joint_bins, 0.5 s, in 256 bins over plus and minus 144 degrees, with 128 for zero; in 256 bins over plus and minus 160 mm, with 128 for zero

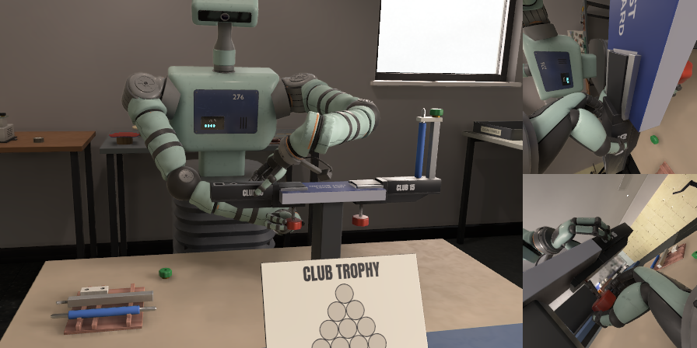R joints 53 -9 -82 59 76 131 -37, 492 106 134, 93 33 14, 31 -94 14, 35, tips 13 15 105, 18 64 106, 4 62 106. L joints 84 36 -65 66 -83 113 -5, 494 19 220, 0 -67 -75, 100 -1 0, 34, tips 12 -13 105, 16 -59 105, 4 -60 105. Torso joints 219. Base. Camera 1562 -180 498, -96 19 -22, 19 98 2

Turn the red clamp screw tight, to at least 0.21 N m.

136 148 115 150 145 102 153 54 129 137 126 127 123 127 128 126 127 128 128 128 128 128 128 128 61 128 128 128 128 128 128 127 128 129 128 128 128 128
